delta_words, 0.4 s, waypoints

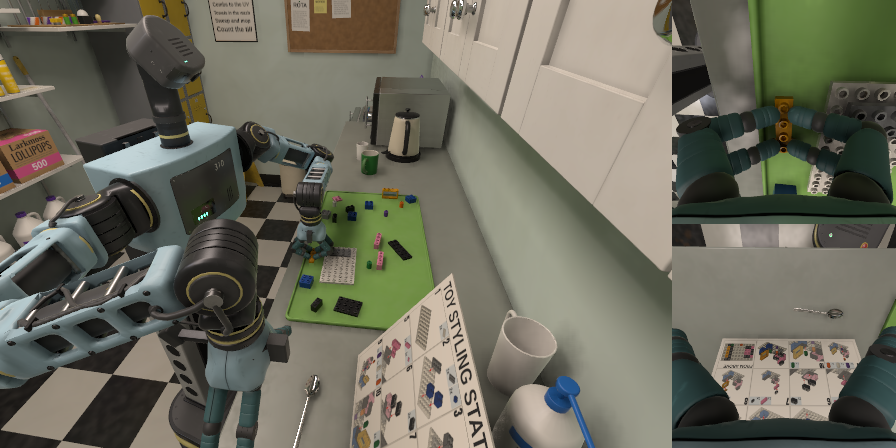R -105 414 223, 0 100 0, 12 0 99, 112, tips 19 -95 113, 19 94 113, -19 94 113, -19 -94 113. L -72 635 773, 0 100 0, 100 0 -9, 6, tips 19 11 108, 19 -11 108, -19 -11 108, -19 11 108. Base. Camera 636, 0 55 83, 100 0 0

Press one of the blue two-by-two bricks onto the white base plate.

R right 0i500500500m500500500r500500500 L right 4 up 11 away 3 cw 1 close 6t500495496i500508495m500508495r500492495 B500500500
